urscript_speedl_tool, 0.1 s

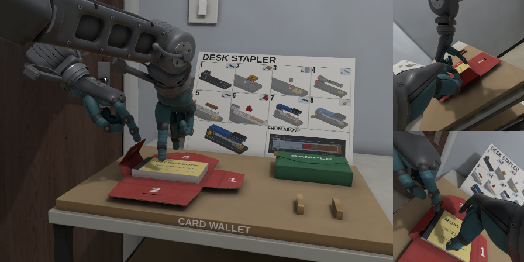R -44 196 755, -2 100 -1, 22 2 98, 55, tips 16 -2 124, 15 93 126, 6 43 74, -10 40 66. L -168 192 792, 20 98 -5, -95 21 23, 0, tips 33 -78 94, 29 -109 121, 5 -40 63, -10 -38 59. Base. Camera 276, 1 21 98, 100 -4 0

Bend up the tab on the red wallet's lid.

speedl(in_tool([-0.032, 0.139, -0.040, 0.21, 0.26, -0.01]), a=5) # right
rq_move(144) # right
set_thumb([0.001, 0.038, 0.002]) # right
set_index([0.000, -0.057, 0.001]) # right
set_middle([0.000, 0.000, 0.000]) # right
set_ring([0.000, 0.000, 0.000]) # right
speedl(in_tool([-0.006, -0.016, 0.001, 0.00, 0.00, 0.00]), a=5) # left
rq_move(255) # left
set_thumb([0.000, 0.000, 0.000]) # left
set_index([0.000, 0.000, 0.000]) # left
set_middle([0.000, 0.000, 0.000]) # left
set_ring([0.000, 0.000, 0.000]) # left
set_base([0.000, 0.000, 0.00])
